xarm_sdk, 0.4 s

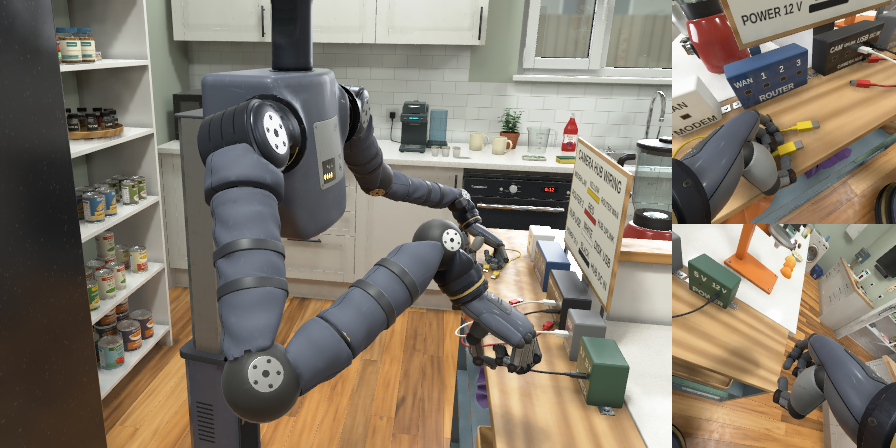R 450 -164 138, 0 0 -100, 100 0 0, 4, tips 18 33 106, 18 61 108, 6 43 74, -10 40 66, -22 39 59. L 379 606 -3, 0 -46 -89, -100 0 0, 10, tips 17 -29 106, 18 -65 108, 7 -44 74, -10 -41 66, -22 -40 59. Base. Camera 452 -962 607, -30 91 -30, 95 32 1
right.set_servo_cartesian([450.5, -164.3, 137.9, 180.0, 0.1, 89.8])
right.set_gripper_position(35)
right.move_thumb(17.6, 33.2, 106.1)
right.move_index(18.3, 60.9, 107.5)
right.move_middle(6.2, 43.3, 74.1)
right.move_ring(-9.7, 40.5, 65.6)
right.move_little(-21.6, 39.4, 59.5)
left.set_servo_cartesian([378.9, 606.5, -3.4, 179.8, -27.2, -89.8])
left.set_gripper_position(93)
left.move_thumb(17.2, -28.9, 106.3)
left.move_index(17.7, -64.9, 107.8)
left.move_middle(6.6, -43.8, 73.9)
left.move_ring(-9.9, -40.5, 65.7)
left.move_little(-21.6, -39.6, 59.1)
base.move(0.0, 0.0, 0.0)

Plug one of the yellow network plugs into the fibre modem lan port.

right.set_servo_cartesian([450.3, -164.3, 137.8, 180.0, 0.1, 89.8])
right.set_gripper_position(34)
right.move_thumb(18.1, 32.9, 106.1)
right.move_index(17.8, 61.3, 108.1)
right.move_middle(6.2, 43.3, 74.0)
right.move_ring(-9.7, 40.5, 65.7)
right.move_little(-21.4, 39.2, 59.0)
left.set_servo_cartesian([378.1, 606.3, -4.6, 179.8, -27.1, -89.8])
left.set_gripper_position(58)
left.move_thumb(17.2, -33.2, 106.1)
left.move_index(17.7, -60.9, 107.7)
left.move_middle(6.6, -43.8, 74.0)
left.move_ring(-9.9, -40.4, 65.8)
left.move_little(-21.4, -39.6, 59.2)
base.move(0.2, 0.0, 0.0)
